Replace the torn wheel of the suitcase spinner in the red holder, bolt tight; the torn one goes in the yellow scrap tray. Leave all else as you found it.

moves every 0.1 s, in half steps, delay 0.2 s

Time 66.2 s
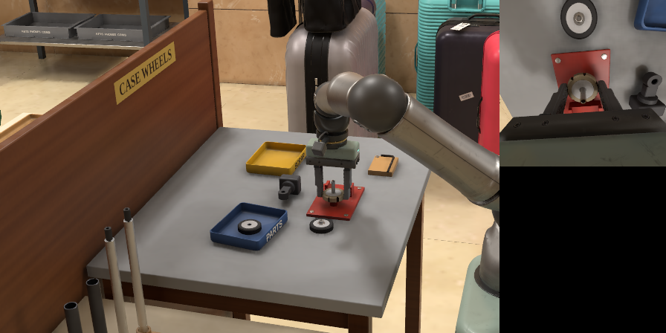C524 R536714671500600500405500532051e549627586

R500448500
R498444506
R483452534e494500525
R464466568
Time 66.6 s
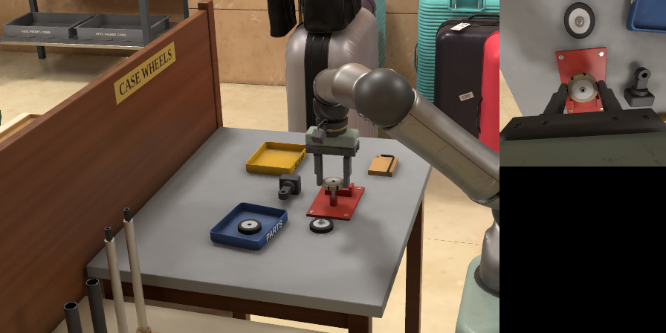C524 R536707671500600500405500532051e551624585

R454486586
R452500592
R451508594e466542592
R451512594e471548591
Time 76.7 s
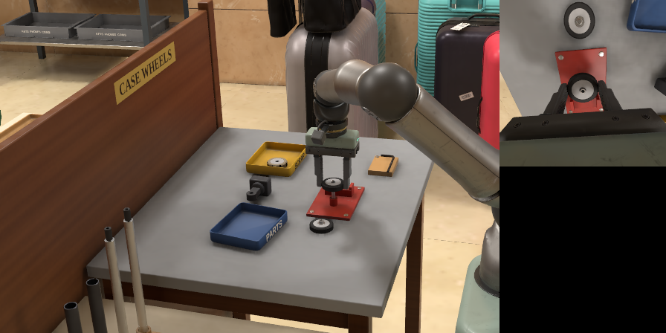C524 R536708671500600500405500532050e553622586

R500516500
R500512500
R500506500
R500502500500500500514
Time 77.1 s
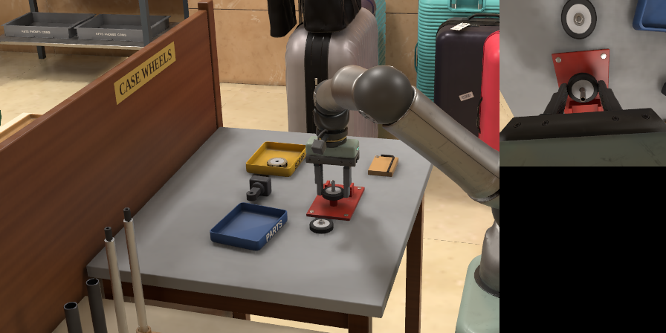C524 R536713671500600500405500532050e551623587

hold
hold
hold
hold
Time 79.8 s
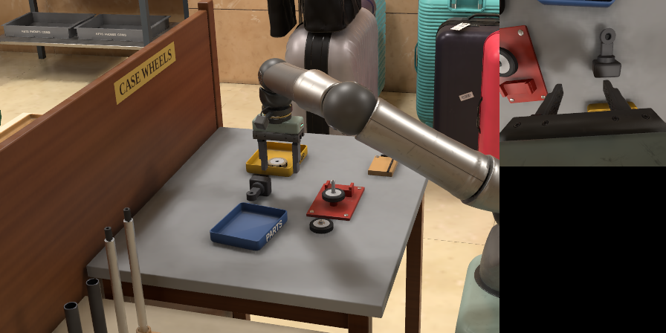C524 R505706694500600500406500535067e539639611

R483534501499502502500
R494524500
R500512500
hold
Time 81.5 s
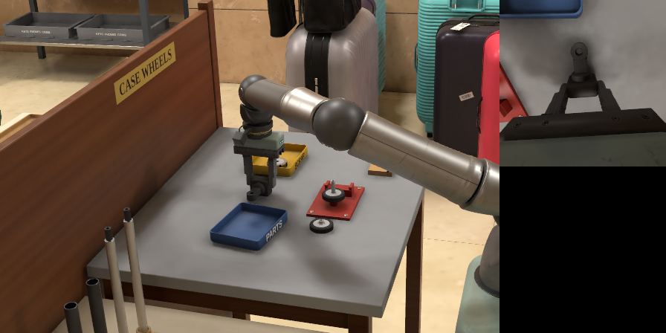C524 R495715694500600500408500539047e535647614

R527436494500498500500
R548426488e523452474
R573434483500496500500e529446463
R590454482500494500500e534444458
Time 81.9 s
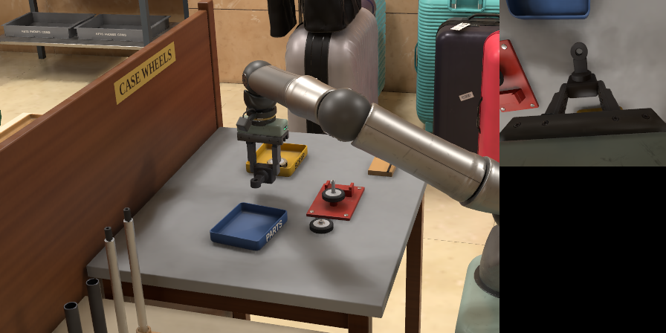C524 R499705694500600500408500538047e538642613

R598468481
R601480480501496498500
R603494478501494498500e536456465
R599504479e532464470
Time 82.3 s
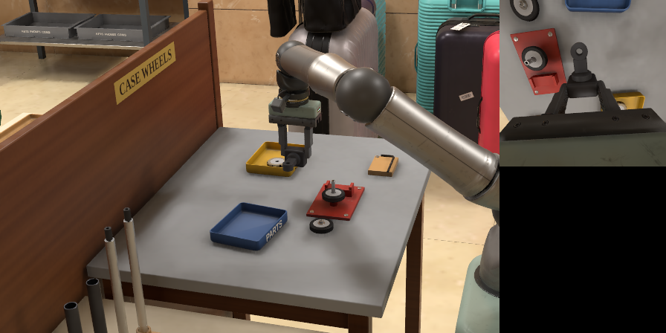C524 R519695689499600500406499535047e545629604

R578518485499498497500e523476482
R554528490e511490491
R527528496e501500496
R509522499e496504501
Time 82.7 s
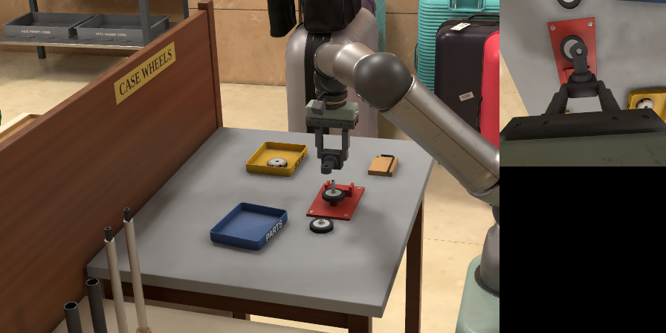C524 R538697685500600500406500533047e552621598

R502518501e494504500
R500514500e496504501
Re498502499
hold
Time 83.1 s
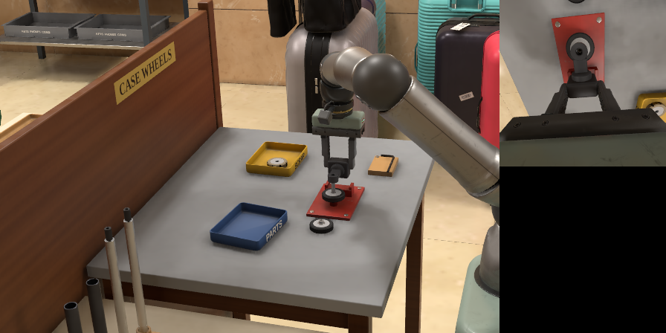C524 R541702685500600500406500533047e552621598

R500500500
hold
R500502500
R500508500
R500518500
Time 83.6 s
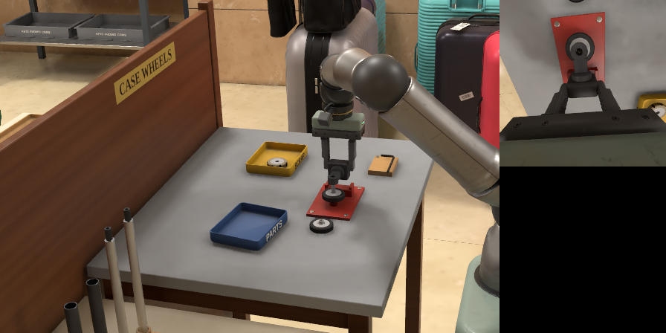C524 R541703685500600500406500533047e552621598

R500522500
R500520500
R500518500
R500514500
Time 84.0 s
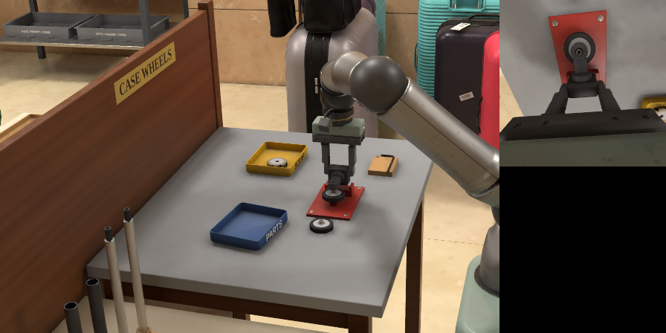C524 R541707685500600500406500533047e551622598

hold
R500502500500500500517
hold
hold
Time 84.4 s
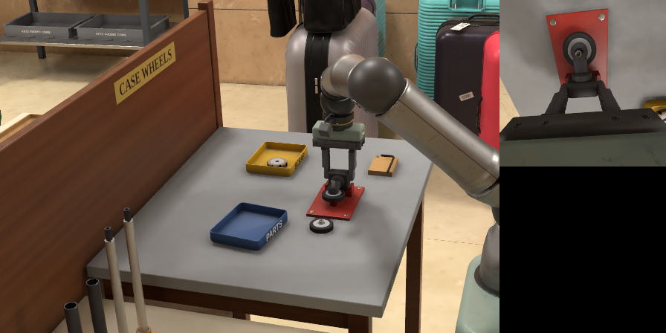C524 R541709685500600500406500533047e550623599

hold
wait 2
R500478500
R497458495500500500503
R489450469e518484462
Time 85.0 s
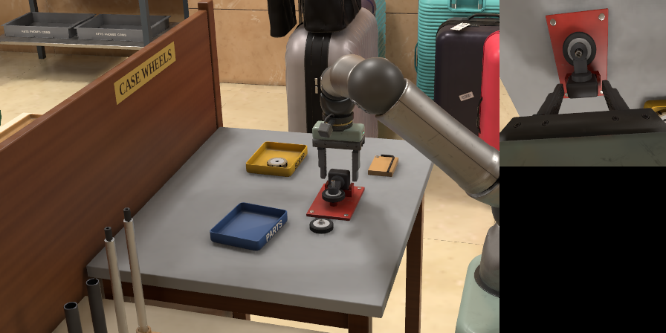C524 R541709685501600500406501533064e550623599

R478454436e523486436
R471474413e525490422
R467498406e524496419
R464518402e519504420
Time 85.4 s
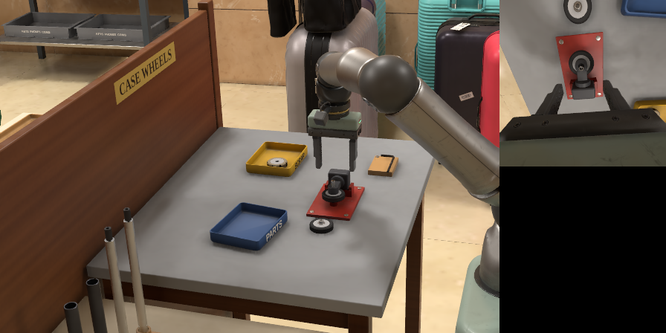C524 R537698675500600500406500533067e554620591

R467532406e515512427
R472544422e508518442
R481552441e499520458
R488548467
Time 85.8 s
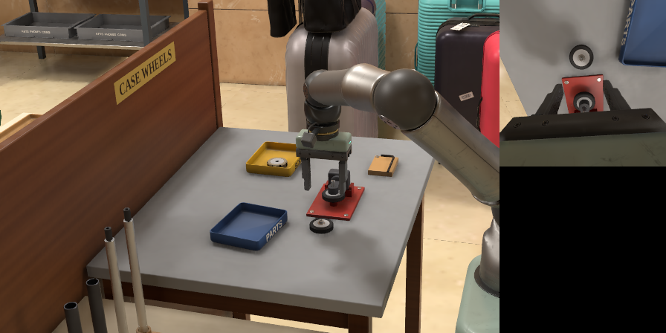C524 R529703654500600500405500533067e558621573

R496536486
R499518497
hold
hold
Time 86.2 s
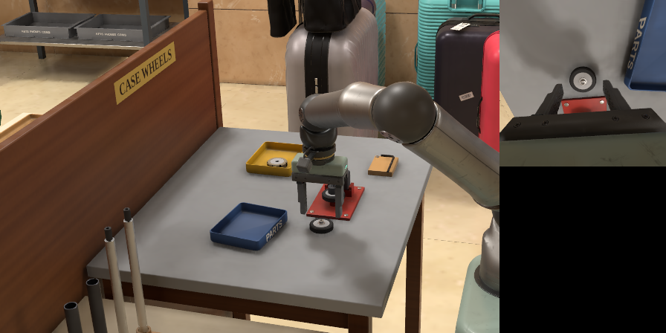C524 R527713648501600500406501533067e557624568

hold
R500518500
R500534500
R499534502
R501524503
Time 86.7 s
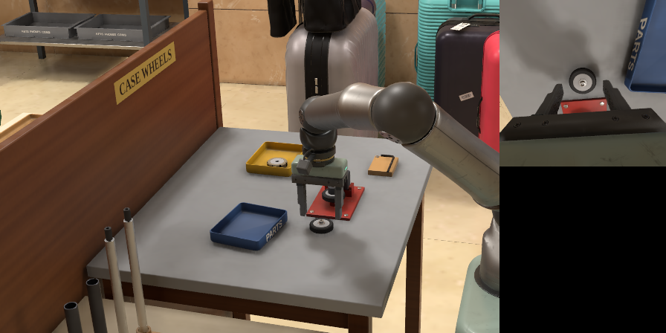C524 R527713648500600500406500533067e556625568

R500514500
R501506498
hold
hold
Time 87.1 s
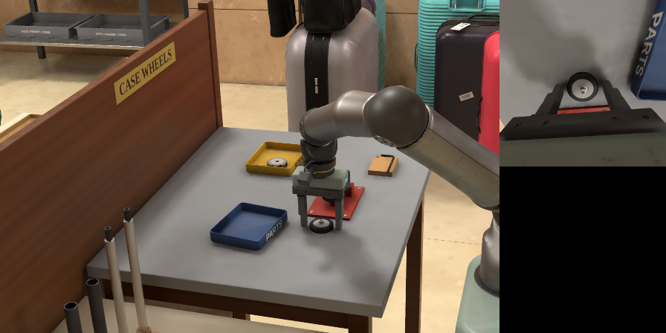C524 R527720648501600500406501533067e554626569

R500500500500500500497
R500500500500500500496
hold
R500500500500500500497
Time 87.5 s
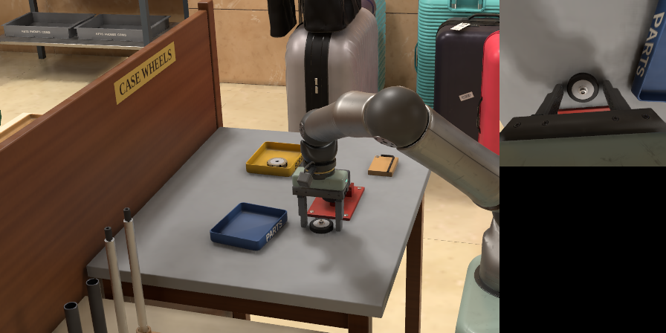C524 R527720648500600500406500533064e554626569

hold
R500500500500500500497
hold
R500500500500500500497
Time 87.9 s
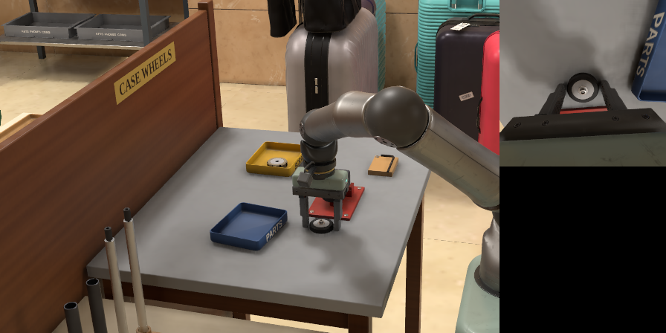C524 R527720648501600500406500533060e554626569

hold
R500500500500500500497
hold
R500500500500500500497
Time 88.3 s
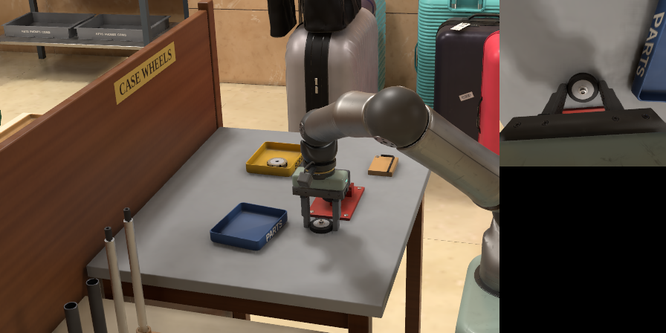C524 R527720648501600500406500533054e554626569

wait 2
R500480500500500500490
R501458503500500500490e514488494
R505436512500500500490e520482498
R507424525e520476509
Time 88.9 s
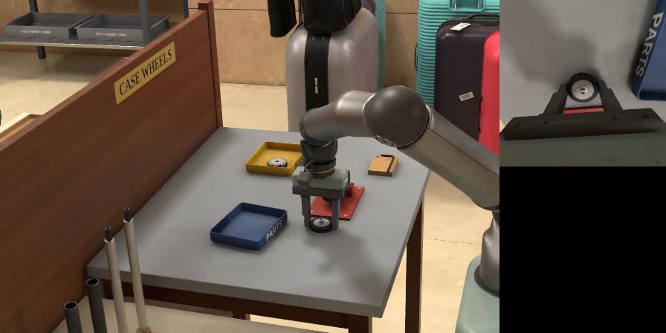C524 R527719648501600500406500533051e555626569

R515424545e512474527
R522438564e503478545
R528460578e493486556
R530484579e485494560
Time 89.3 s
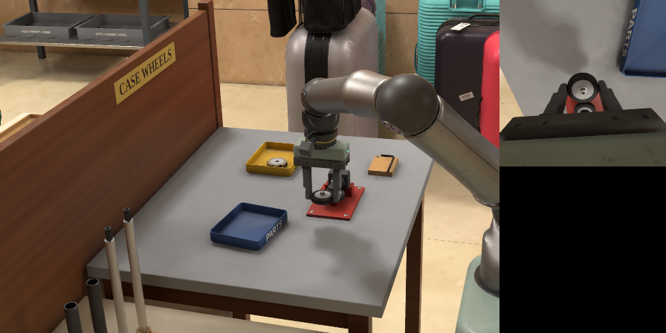C524 R529703653500600500405500533051e559621571

R521510559e482500549
R514524536e484506531
R505526516
R501520504
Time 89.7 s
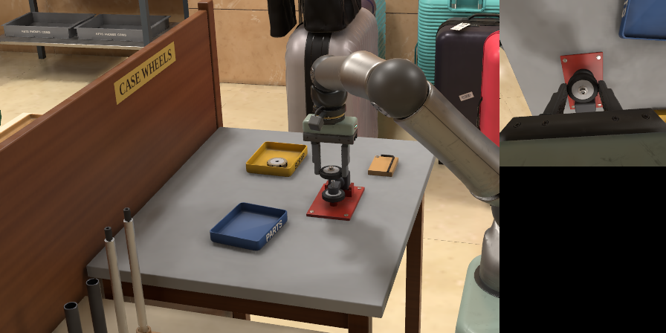C524 R535699669500600500406501533051e556619584

R500516500
R500512500
R500506500
hold
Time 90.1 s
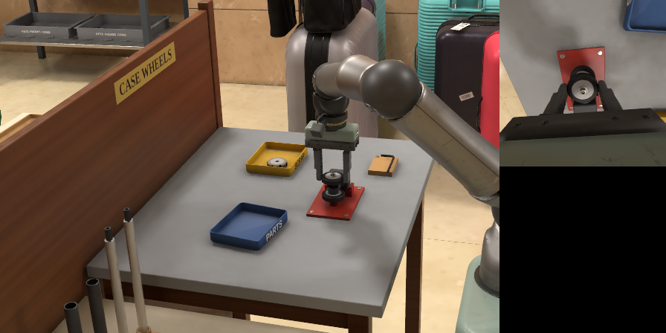C524 R536703671501600500405501533051e554621586

hold
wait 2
R499500497
hold
hold
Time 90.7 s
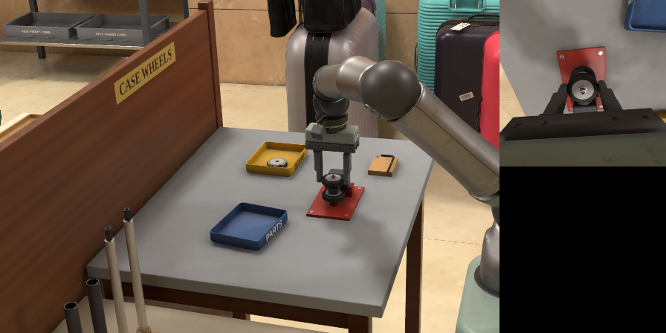C524 R536704671500600500406500533051e554621586

R500504500
R500508500
R500510500
R500508500
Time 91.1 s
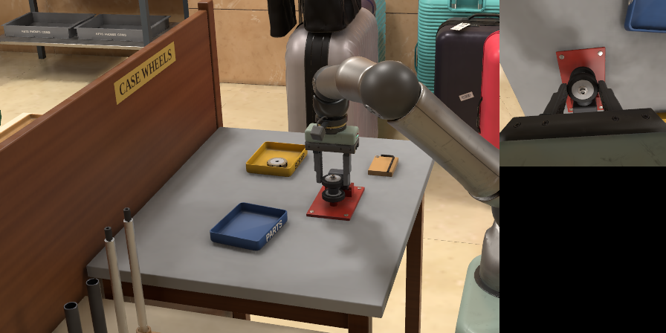C524 R536705671500600500405500533051e554621586

hold
R500502500500500500513
hold
hold
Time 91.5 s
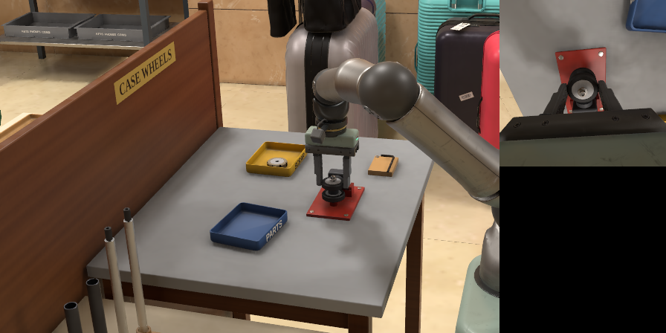C524 R536706671501600500405501533054e553621586

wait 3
R500482500500496500500
R500466500500486500500
R501474498500452500500e528474505
R500492500500416500461e536464518
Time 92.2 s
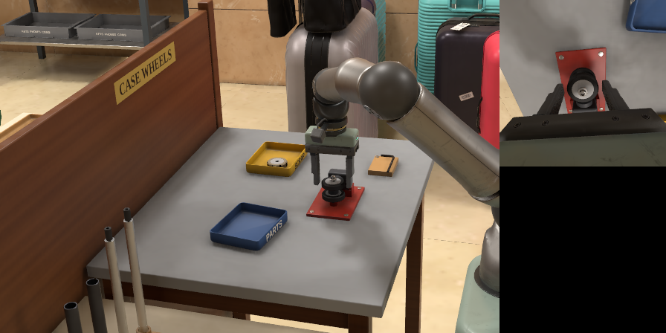C524 R536705671501600500405501532064e554621586

R500500500500398500500e542460526
R500500500500394500500
R500500500500392500500
R500500500500392500500e542468532
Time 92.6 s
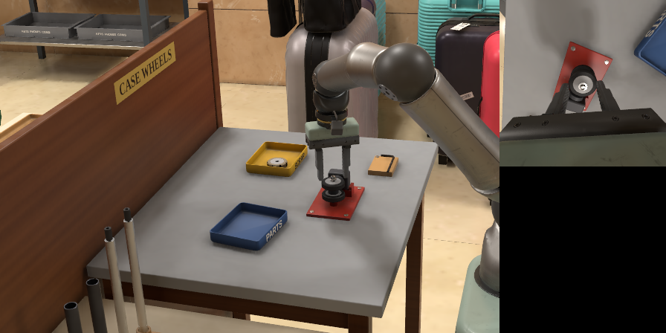C524 R536702671500600500403500476031e562613589

R500500500500392500500
R500500500500394500500e536478530
R500500500500394500500
R498500499500392500500
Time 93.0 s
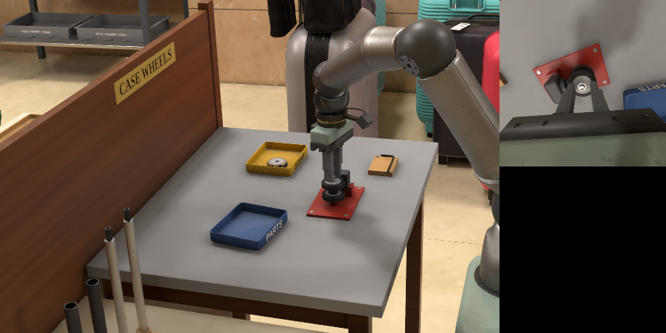C524 R536702671500600500452500412025e572606597

R500498500500392500500e528486524
R500498500500394500500
R501500498500394500500
R502500501500392500500
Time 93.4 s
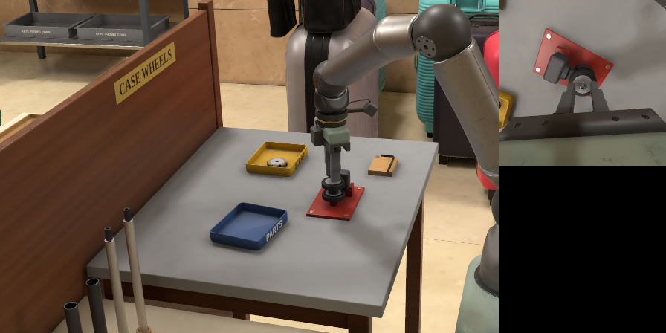C524 R536702671500600500533500406025e579602603

R500500500500392500500e514494515
R499500502500394500500
R500500500500402500500
R500500500500414500500
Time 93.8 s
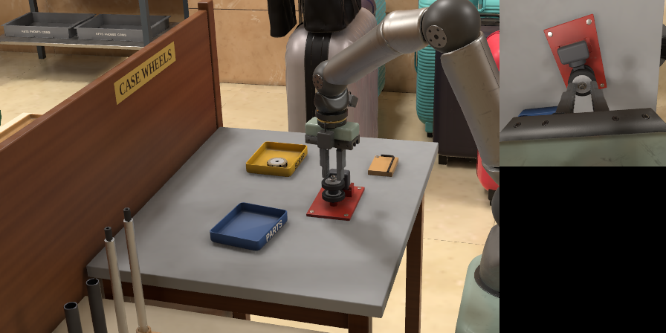C524 R536702671500600500592500461025e584600608

R501500498500438500500
R500500500500462500500
R500500500500480500500
hold
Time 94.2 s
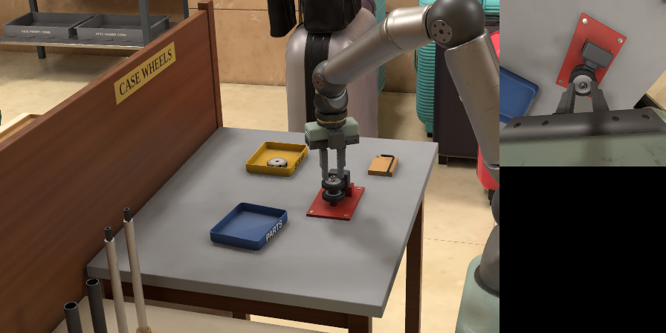C524 R536702671500600500597500523025e587599610

hold
hold
R501500503500500500475
hold
R500500500
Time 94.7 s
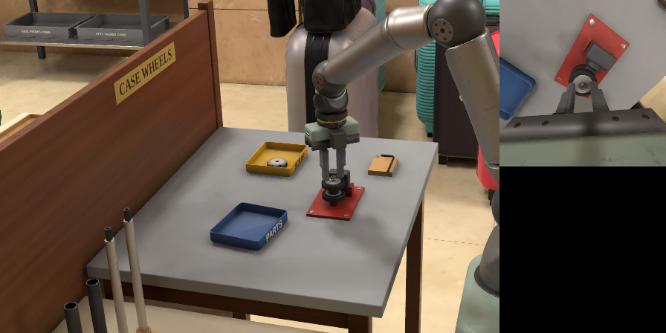C524 R536702671500600500595500532025e587599611

hold
R500502500500508500500
R500502500500546500500e493502489
R500502500500584500500
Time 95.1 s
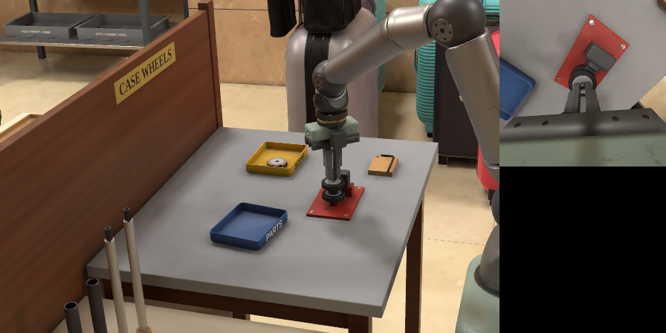C524 R536702671500600500595500532008e587599611

R500502500500600500500
R500502500500604500500e483504482
R500502500500604500500
R500502500500604500500
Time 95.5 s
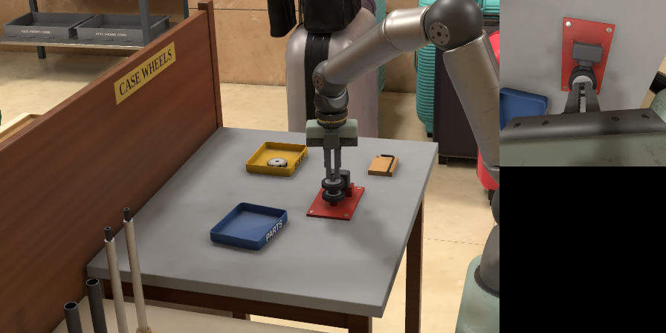C524 R536702671500600500598500479008e585600609

R500502500500604500500e478510478
R500502500500604500500
R500502500500604500500
R500502500500604500500e471514472
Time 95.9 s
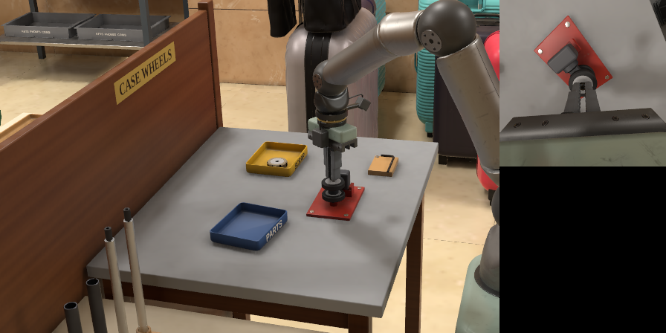C524 R536702671500600500553500415008e581601605

R500502500500604500500
R500502500500604500500e464520470
R500502500500604500500
R500502500501604498500e458528466
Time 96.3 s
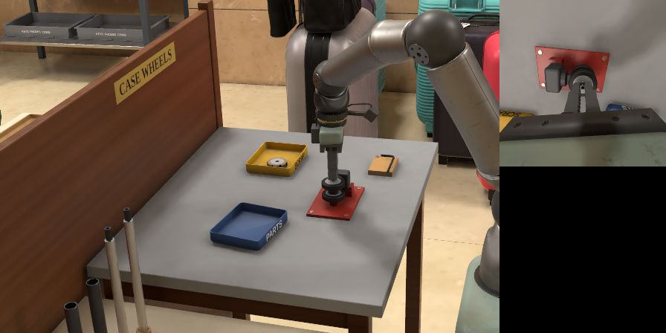C524 R536702671500600500475500403008e575604599

R500502500500604500500
R500502500500604500500e454536466
R500502500500604500500
R500502500500604500500e453542470
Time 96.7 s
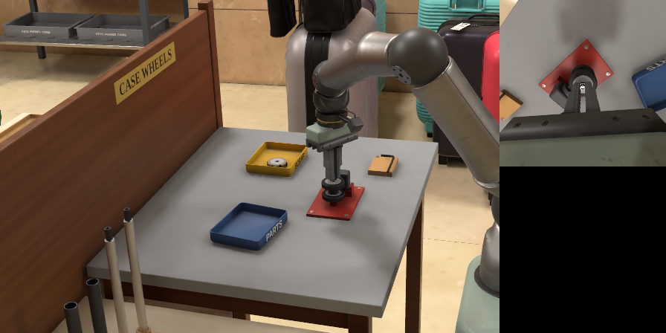C524 R536702671500600500413500451008e566610592

R500502500500604500500
R500502500500602500500e453548475
R500502500500602500500
R500502500500604500500
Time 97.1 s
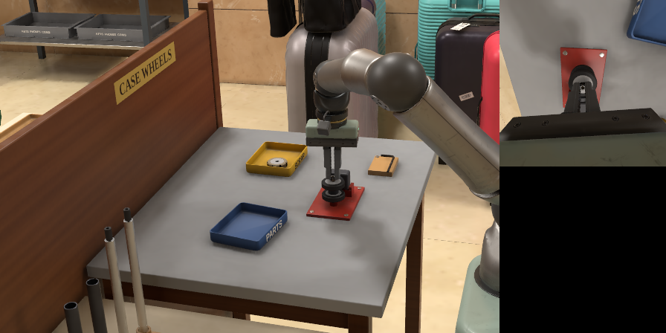C524 R536702671500600500404500529008e556619586

R500502500500604500500e461552485
R500502500500604500500
R500502500500604500500
R500502500500596500500e468548494
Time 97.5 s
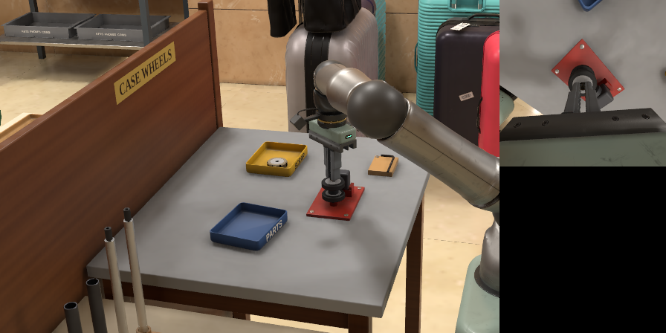C524 R536702671500600500454500589008e547630582

R500502500500558500500
R500502500500520500500
hold
hold
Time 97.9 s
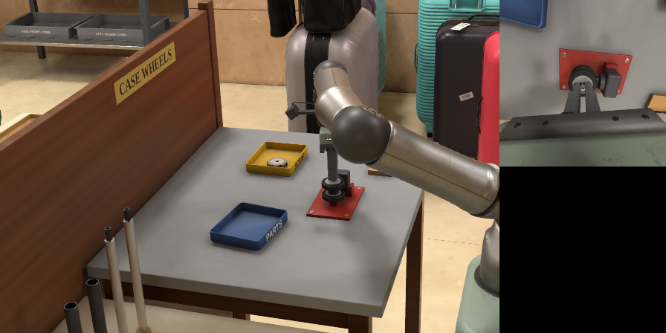C524 R536702671500600500515500599008e541639581

R500502500500500500517
hold
hold
hold
